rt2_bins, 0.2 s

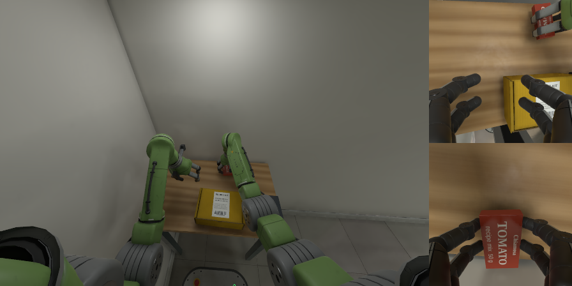R 621 -41 904, 10 1 -100, -13 99 0, 49, tips 18 -31 146, 18 34 146, -18 34 146, -18 -31 146. L 477 142 1040, 22 -20 -95, -11 -98 18, 55, tips 18 36 147, 18 -36 147, -18 -36 147, -18 36 147. Base. Camera 116 6 1607, 72 4 -70, 6 -100 0

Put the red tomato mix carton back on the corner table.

0 125 146 123 127 128 121 186 128 128 128 128 128 128 128 128 128 128 128 128 128 128 128 128 128 128 144 128 128 128 128 128 128 128 128 128 128 128 128 128 128 128
